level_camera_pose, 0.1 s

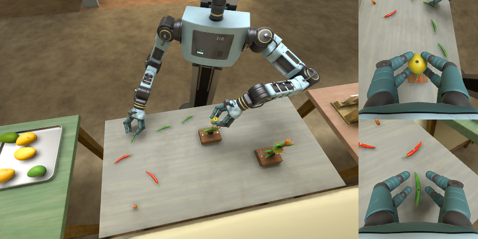R -255 816 412, -30 61 -73, -92 0 38, 29, tips 19 -23 131, 19 22 131, -19 22 131, -19 -22 131. L 174 682 408, -67 73 -12, -17 0 99, 12, tips 19 12 130, 19 -16 130, -19 -19 131, -19 17 131. Base. Camera 1719, 0 86 52, 100 0 0
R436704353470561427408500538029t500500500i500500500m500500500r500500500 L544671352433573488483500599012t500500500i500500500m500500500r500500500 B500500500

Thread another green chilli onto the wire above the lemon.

R436707353470561427408500539024t500502500i500499500m500499500r500501500 L544682352433573489483500599000t499489496i501520491m500523490r501478490
